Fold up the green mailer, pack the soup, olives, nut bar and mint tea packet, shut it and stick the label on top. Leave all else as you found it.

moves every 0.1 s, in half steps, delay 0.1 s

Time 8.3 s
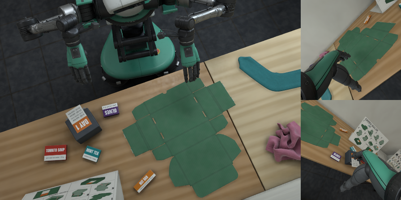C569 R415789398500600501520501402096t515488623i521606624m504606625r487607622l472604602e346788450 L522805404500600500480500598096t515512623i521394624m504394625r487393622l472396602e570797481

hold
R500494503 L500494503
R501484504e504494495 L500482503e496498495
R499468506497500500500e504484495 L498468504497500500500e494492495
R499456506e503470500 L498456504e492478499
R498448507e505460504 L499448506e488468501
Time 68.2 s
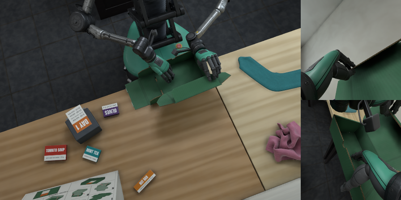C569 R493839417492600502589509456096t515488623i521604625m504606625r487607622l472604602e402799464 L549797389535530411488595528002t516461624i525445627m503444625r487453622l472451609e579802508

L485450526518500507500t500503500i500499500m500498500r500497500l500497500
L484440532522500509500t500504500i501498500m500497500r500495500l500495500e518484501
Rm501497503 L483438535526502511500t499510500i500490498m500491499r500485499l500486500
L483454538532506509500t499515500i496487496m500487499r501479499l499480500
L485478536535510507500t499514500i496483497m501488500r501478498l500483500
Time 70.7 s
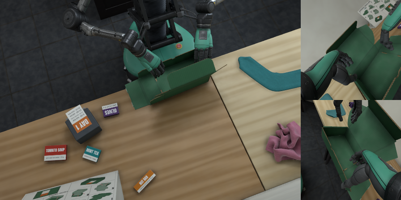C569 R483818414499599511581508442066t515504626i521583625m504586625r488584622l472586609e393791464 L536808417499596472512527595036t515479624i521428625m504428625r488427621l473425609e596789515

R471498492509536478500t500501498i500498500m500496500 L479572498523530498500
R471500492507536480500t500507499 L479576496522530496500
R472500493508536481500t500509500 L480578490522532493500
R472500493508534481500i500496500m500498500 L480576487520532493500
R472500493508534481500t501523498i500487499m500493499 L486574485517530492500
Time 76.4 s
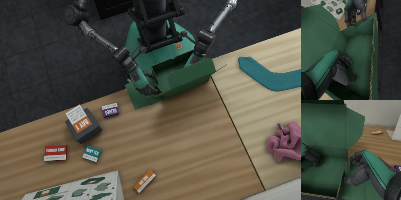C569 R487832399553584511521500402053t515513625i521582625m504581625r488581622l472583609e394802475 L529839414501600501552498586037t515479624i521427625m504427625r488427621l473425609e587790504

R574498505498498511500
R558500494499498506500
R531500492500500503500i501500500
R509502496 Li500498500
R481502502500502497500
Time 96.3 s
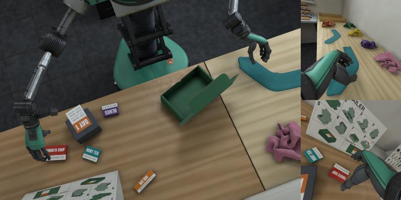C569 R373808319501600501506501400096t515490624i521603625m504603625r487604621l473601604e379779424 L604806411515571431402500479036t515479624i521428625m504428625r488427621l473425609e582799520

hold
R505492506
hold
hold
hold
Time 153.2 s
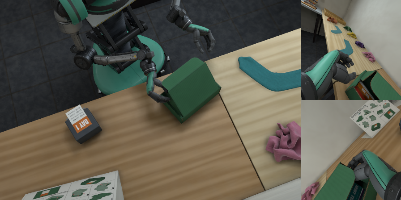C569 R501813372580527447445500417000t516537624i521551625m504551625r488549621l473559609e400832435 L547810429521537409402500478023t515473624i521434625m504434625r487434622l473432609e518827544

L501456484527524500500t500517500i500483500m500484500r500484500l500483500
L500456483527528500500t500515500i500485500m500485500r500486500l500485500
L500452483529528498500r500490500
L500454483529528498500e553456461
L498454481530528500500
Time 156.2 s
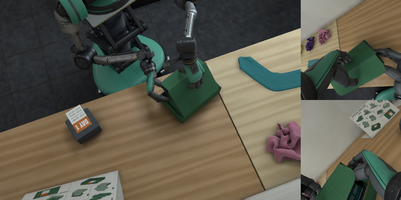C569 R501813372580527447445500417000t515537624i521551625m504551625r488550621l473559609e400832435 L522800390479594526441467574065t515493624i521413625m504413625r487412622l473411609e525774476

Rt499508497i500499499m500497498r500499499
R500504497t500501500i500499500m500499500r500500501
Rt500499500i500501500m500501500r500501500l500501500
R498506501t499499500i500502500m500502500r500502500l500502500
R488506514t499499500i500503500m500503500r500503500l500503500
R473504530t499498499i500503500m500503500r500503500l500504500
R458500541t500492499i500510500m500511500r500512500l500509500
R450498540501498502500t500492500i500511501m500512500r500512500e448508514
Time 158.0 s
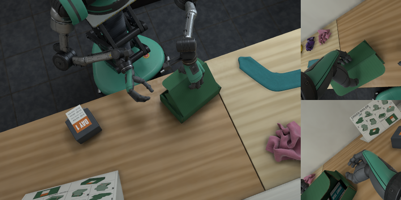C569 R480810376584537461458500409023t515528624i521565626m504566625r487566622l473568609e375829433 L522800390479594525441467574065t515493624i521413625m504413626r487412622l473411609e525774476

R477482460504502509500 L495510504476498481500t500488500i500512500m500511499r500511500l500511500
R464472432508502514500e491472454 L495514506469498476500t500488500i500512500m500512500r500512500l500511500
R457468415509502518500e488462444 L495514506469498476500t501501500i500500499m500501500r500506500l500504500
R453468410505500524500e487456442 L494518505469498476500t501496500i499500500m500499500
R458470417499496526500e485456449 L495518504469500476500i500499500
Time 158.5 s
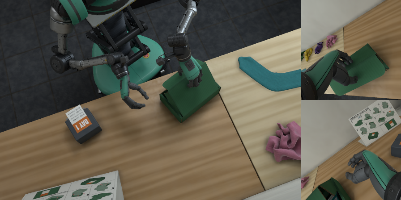C569 R473805362579548462457500410023t515528624i521565626m504566625r487566622l473568609e373822423 L522803390496600505436494577050t515487625i521422625m504421626r487424622l473422609e532782485

R469476436492490529500e479456456 L495516504469500476500t501492499i500505500m500503499r500503500l500503500
R480482453486486531500 L496516505469500476500l500504500
R488488471482482533500 L496518505468500474500i500505500m500504500r500504500l500504500
R494492479480480533500 L495520506468500474500t500495499i500505499m500503500r500504500l500503500
R496496485478478531500 L495522506469500476500m500503500l500503500e512524533
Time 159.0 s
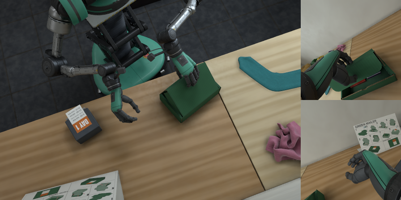C569 R466801349568563464469481407023t515528624i521565626m504566625r487566622l473568609e368812414 L522806390518596478439528574041t515481624i521425625m504423625r487427622l473425609e536790493

R499498488479478528500 L493522508469500476500t500495500i500504500e510522530
R501496492479478528500 L493526510468500474500t501496500m500502500r500502499e507526530
R502498493479478528500 L488532514468500474500i500503500m500502500l500502500e502532529
R501498492479478528500 L489534516469500476500t501496500i500504499m500502500l500502500e500532527
R501498492479478528500 L489532516470500477500i500505499m500502500l500502500e497530522
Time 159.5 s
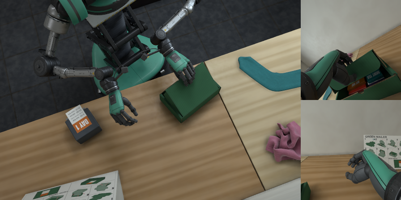C569 R466801346558573463495458409023t515528624i521565626m504566625r487566622l473568609e362805411 L520811392538581455449559562035t515478623i521428625m504427625r487429621l473429609e537796500

R502498493479478528500 L491528512478500484500
R502498496479480526500 L493520508486500488500t500496500m500502500l500502500
R500498497488486517500 L495512504i500505500
L498506501m500502500
Lt501495499i500506499m500503499l499501500
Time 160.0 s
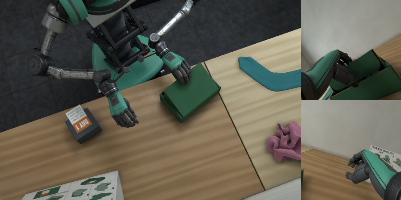C569 R466801345549578460518447417023t515528624i521565626m504566625r487566622l473568609e359800409 L518815394546569444456572554034t515477624i521429625m504428625r487429621l473431609e537800503

Ll499501500
Ll500501500
R502500499496496505500 L500502500504500505500t500497500i500503500m500501500
R502500496489488516500 L498500504514500512500t500499500i500499500m500499500r500499500l500499500
R501498494481482524500 L496498505524500519500t500501500i500499500l500498500
R500498493479478528500 L496494505530500523500t500501500i500499500m500498500r500498500l500497500
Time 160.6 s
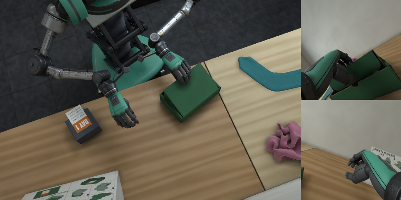C569 R466801344545579459526445421023t515528624i521565626m504566625r487566622l473568609e358797408 L518816395542575448453567557036t515479624i521427626m504427625r487429621l473432609e537799502

R501498494480478527500 L496494505531500524500t500501500i500499500m500498500r500498500l500497500e502480486
R502498496482480523500 L496496505531500524500
R500500497486486518500 L496500505531500524500r500499500
L495508506532500526500l500499500
R500500500 L493516508531500524500m500502500
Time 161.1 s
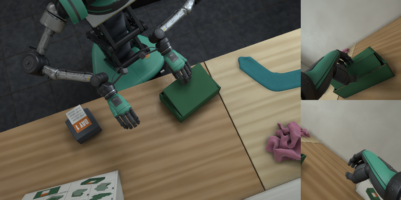C569 R466801343536581453549441436023t515528624i521565626m504566625r487566622l473568609e356793407 L516816397524592470441538571042t515480624i521424626m504422625r487426621l473429609e537795498

L493524508526500521500i500503500
L495528506519500516500i500502499m500504499
L496528505513500510500
L497526502508500507500m500504500e499502498
L500524500505500504500m500503500
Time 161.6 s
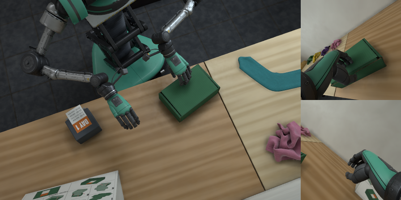C569 R466801343536581453549441436023t515528624i521565626m504566625r487566622l473568609e356793407 L514822399510599487437516576040t515480624i521426625m504424625r487426621l473428609e535796497

L502516499m500503500
Li500499501
L500508503501500502500
hold
hold
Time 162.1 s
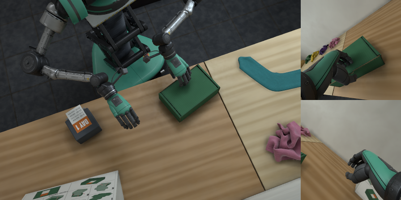C569 R465801343536581453549441436023t515528624i521565626m504566625r487566622l473568609e356793407 L514824399509599488437515576040t515480624i521425626m504425625r487426621l473428609e535796497

hold
R502500499 Lm501501500
hold
R503500498
hold
Lm500500501
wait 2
Rt500498500i500502499m500501500r500502500l500501500 L502486499t500495500i500506500m499505500r501505500l500505500
R502498503 L506464501503502500500
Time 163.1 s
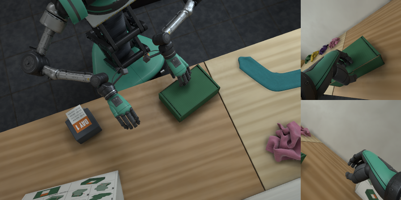C569 R466801343536581453549441436023t515528624i522565626m504566625r487566622l473568609e357793407 L514824399509599488437515576040t515480624i521425626m505425625r487426621l473428609e535796497

R512500519500498500500i500502500 L526446501501514502500t500495500i500507500m499505500r500505500l500505500
R525502541500496500500m500501500l500501500 L546448505500526500500t500496500i500506500m500505500r500504500l500505500
R542508566500492500500e517516500 L565462507500536500500t500496500i500506500m500505500r500504500l500505500
R553508585500490500500 L570478507500540500500t500496500i500507500m500505500r500504500l500505500
R561506595500488500500 L575486507498540501500t500495500i500507500m500505500r500504500l500505500
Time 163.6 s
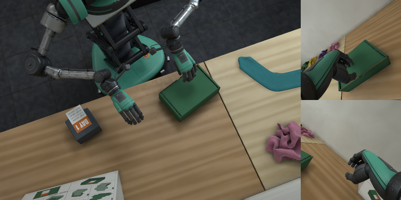C569 R472802352538581455551441438026t515526624i522568625m504567625r487568622l473570609e360796407 L524814400507599488453514587022t515473624i521436626m504434625r488434621l473437609e542790504

R561508599500488500500 L572490506498540501500t500495500i500507500m500505500r500504500l500506500
R564508599500488500500 L572490506500540500500t500495500i500507499m500505500r500504500l500506500
R561508599500488500500e557536500 L572490506500542500500t500495500i500507499m500505500r500504500l500506500
R563508598500488500500e560536500 L573490508497542500500t500495500i500506500m500505500r500504500
R561508599500488500500e565536504 L573488508497540500500t500495500m500505500r500505500
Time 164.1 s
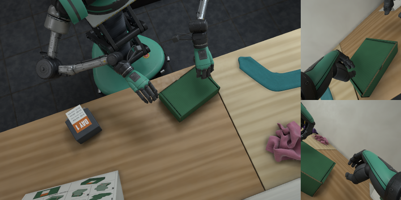C569 R487804377542581459557441443026t515526624i522568625m504568625r487568622l473570609e373806407 L541811401502599487486513598006t515465625i521447625m504442625r488440621l473446610e546787513

R563506601500488500500e572536509 L572488506499540498500t500495500m500505500r500505500
R561506599500488500500e572534513 L572488506500542500500t500495500m500505500r500505500
R561508595500488500500e572530516 L572490506500542500500m500501500r500505500
R557508590500490500500e570526517 L570492507500540500500t501488496i499506497m500503498
R545506571500492500500 L561492505499536498500t503477490i498513494m500506497
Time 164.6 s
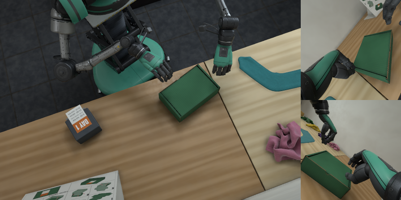C569 R503806401546581463563441449026t515526624i522568625m504568625r487568622l473570609e391814410 L560808403496599487521514597000t515460625i521449626m504448625r488448622l473447609e546783509

R530504550501494502500 L550494503499530498500t504470485i498517492m501508496
R515502526 L528494501500518497500t503480491i499513495m501505498
R504500509500498500500 Lt502491496i500508497m500502499
Lt501501499i500503499m499500500
L500500503500500500500t501502499i500502499m499499500
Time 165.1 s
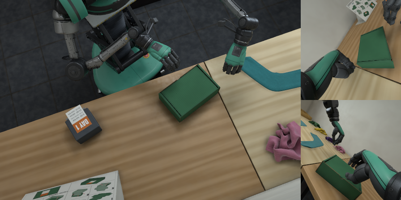C569 R508807410547581464565441452026t515526624i522568625m504568625r487568622l473570609e396816412 L568807404495599487538514592000t514456623i522449626m504450625r488449621l473447609e544780503

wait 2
L500500500
Lm501500500
R498498501 Lt501498500
hold
R498498501 Lm500501500
hold
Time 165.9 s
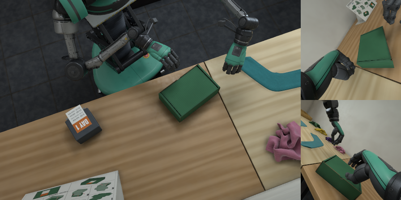C569 R508807410547581465565441452026t515526624i522568625m504568625r487568622l473570609e396816412 L568807404495599487538514592000t514458623i522449625m504449625r488449621l473447609e544780503

hold
Lt501497500 B499498499
B498493496
B495485492
Li499502499 B492477488
Li499503499 B489469484
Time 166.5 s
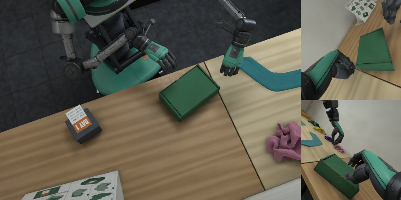C569 R502807407546581464564441450026t515526624i522568625m504568625r487568622l473570609e389816411 L561808400494599487539514591000t514458624i522449626m504449625r488449621l473447609e539780499

B487462480
B484455477
B482450474
B481446472
B480444470
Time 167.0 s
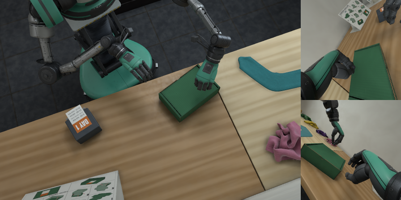C569 R470807394543581460560441445026t515526624i522568625m504568625r487568622l473570609e358816407 L528807382493599488547514587000t514458624i522449626m504449625r488449621l473447609e515780482

B479442469
B478441469
B479441469
B479442470
B480445471
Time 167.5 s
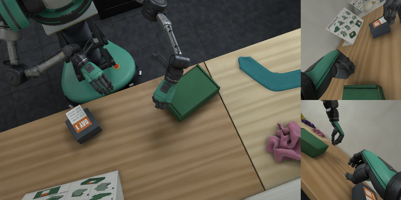C569 R431807382539581456554441440026t515526624i522568625m504568625r487568622l473570609e325816406 L488807364492599488555514582000t514458624i522449626m504449625r488449621l473447609e488780468

B482449474
B484455476
B486461479
B488467482
B491474487
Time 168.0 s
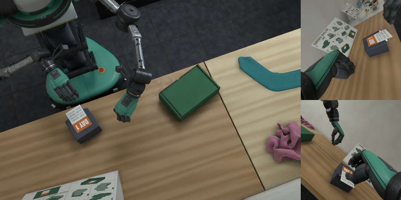C569 R396807375535581453549441435026t515526624i522568625m504568625r487568622l473570609e291816408 L451807352491599489562514577000t514458624i522449626m504449625r488449621l473447609e459780455

B494482491
B497491495
hold
hold
hold
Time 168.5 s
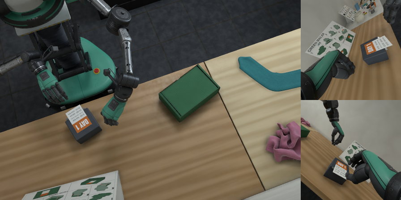C569 R387807374534581452547441434026t515526624i522568625m504568625r487568622l473570609e280816409 L442807350491599489564514576000t514458624i522449626m504449625r488449621l473447609e449780451

hold
hold
hold
L500500500
hold
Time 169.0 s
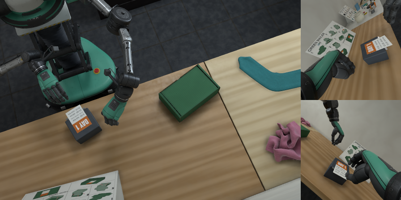C569 R387807374534581452547441434026t515526624i522568625m504568625r487568622l473570609e280816409 L442807350491599489564514576000t514458624i522449626m504449625r488449621l473447609e449780451

hold
hold
R496518501490502493500
R494536502478502484500 Lt501498499
R491552504469502478500
R491554504465502476500
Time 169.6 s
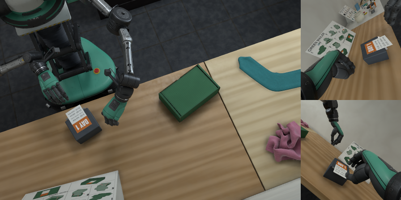C569 R386811374539574445542432440026t515526624i522568625m504568625r487568622l473570609e275820415 L442807350491599489564514576000t514458624i522449626m504449625r488449621l473447609e449780451

R494558502465502476500e469530553 Li500502499
R501558494468502477500e485526544
R513550480473500480500
R523538468479500486500
R525520464487500492500
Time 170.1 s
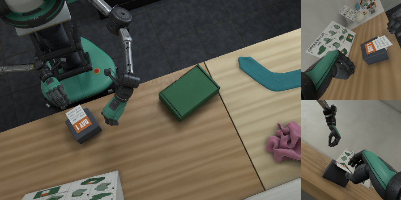C569 R387823371550548428527412460026t515526624i522568625m504568625r487568622l473570609e273826424 L442807350491599489564514576000t514458623i522449625m504449625r488449621l473447609e450780451

R523506468
R513498480
hold
hold
hold
